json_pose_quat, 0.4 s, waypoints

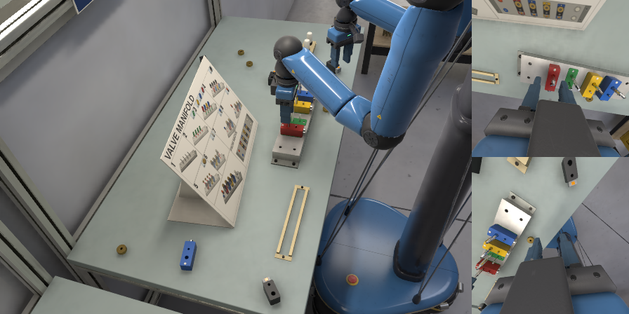R 264 -242 140, 0 0 -100, -69 -72 0, 38. L 374 37 122, 1 -1 -100, 5 -100 1, 38. Base. Camera 147 945 953, 28 -62 -73, -94 -33 -9
{"right": {"position": [0.264, -0.242, 0.140], "rotation": [0.001, -0.928, 0.372, -0.001], "gripper": 0.038}, "left": {"position": [0.374, 0.037, 0.122], "rotation": [0.003, 1.000, 0.024, 0.004], "gripper": 0.038}, "base": [0.000, 0.000, 0.000]}

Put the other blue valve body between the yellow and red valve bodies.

{"right": {"position": [0.264, -0.241, 0.140]}, "left": {"position": [0.407, 0.152, 0.139], "rotation": [0.000, 0.974, 0.226, 0.004], "gripper": 0.045}, "base": [0.000, 0.000, -0.001]}
